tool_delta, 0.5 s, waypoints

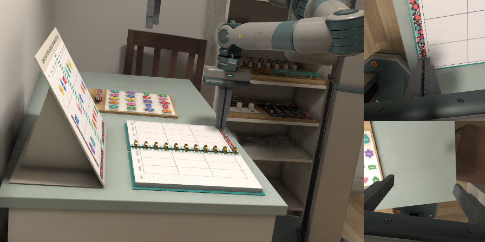R -82 246 2074, 0 100 0, 12 0 99, 128. L 164 452 1545, 0 100 0, -99 0 -14, 3. Base. Camera 478, 3 28 96, 99 -11 0

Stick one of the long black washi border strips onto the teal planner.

R501499501 L489525468500500501503
